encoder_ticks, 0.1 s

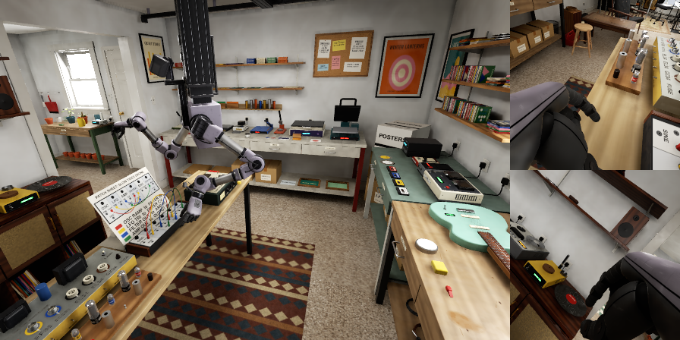R joints 28 18 123 -5 -89 16, 563 -397 1259, 44 -21 -87, 83 -27 48, 7, tips 15 31 124, 22 62 125, 5 44 74, -11 40 66, -27 38 60. L joints -57 18 133 -32 -54 136, 223 382 952, 61 -18 -77, -4 -98 20, 45, tips 15 -6 125, 24 -87 125, 5 -43 74, -11 -40 66, -27 -38 59. Torso joints 724. Base. Camera 221 1545 1678, -31 -87 -38, -94 35 -3
2364,2250,3451,1994,1037,2233,7,15,31,124,22,62,125,5,44,74,-11,40,66,-27,38,60,1400,2252,3561,1682,1428,3594,45,15,-6,125,24,-87,125,5,-43,74,-11,-40,66,-27,-38,59,724,0,0,2048

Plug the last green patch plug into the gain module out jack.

2365,2249,3451,1994,1037,2232,7,15,31,124,22,62,125,5,44,74,-11,41,66,-27,38,59,1398,2177,3569,1591,1371,3689,44,15,-6,125,24,-87,125,5,-43,74,-12,-40,65,-27,-38,59,724,0,0,2048
